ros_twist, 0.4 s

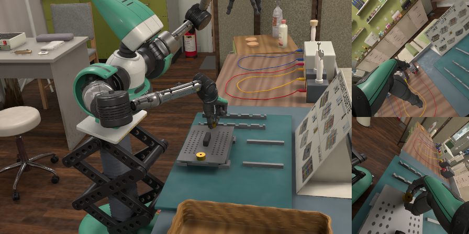R 445 -52 72, 1 -1 -100, 1 100 -1, 21, tips 15 28 124, 24 66 125, 6 63 124, -10 40 59, -21 39 53. L 481 281 409, 0 0 -100, -100 0 0, 96, tips 15 12 123, 21 -106 124, 4 -106 125, -13 -107 122, -28 -104 102. Base. Camera 893 -1366 765, -37 82 -43, 92 38 -8

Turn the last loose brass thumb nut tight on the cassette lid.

right_twist: {linear: {x: 0.001, y: -0.001, z: 0.000}, angular: {x: 0.02, y: 0.00, z: -1.55}}
right_gripper: {position: 0.006}
right_thumb: {thumb_x: 0.000, thumb_y: 0.000, thumb_z: 0.000}
right_index: {index_x: 0.000, index_y: -0.003, index_z: 0.002}
right_middle: {middle_x: 0.001, middle_y: 0.002, middle_z: 0.002}
right_ring: {ring_x: 0.000, ring_y: 0.002, ring_z: -0.002}
right_little: {little_x: -0.001, little_y: 0.003, little_z: -0.002}
left_twist: {linear: {x: 0.000, y: 0.000, z: 0.000}, angular: {x: 0.00, y: 0.00, z: 0.00}}
left_gripper: {position: 0.096}
left_thumb: {thumb_x: 0.000, thumb_y: 0.000, thumb_z: 0.000}
left_index: {index_x: 0.000, index_y: 0.000, index_z: 0.000}
left_middle: {middle_x: 0.000, middle_y: 0.000, middle_z: 0.000}
left_ring: {ring_x: 0.000, ring_y: 0.000, ring_z: 0.000}
left_little: {little_x: 0.000, little_y: 0.000, little_z: 0.000}
cmd_vel: {linear: {x: 0.000, y: 0.000}, angular: {z: 0.000}}
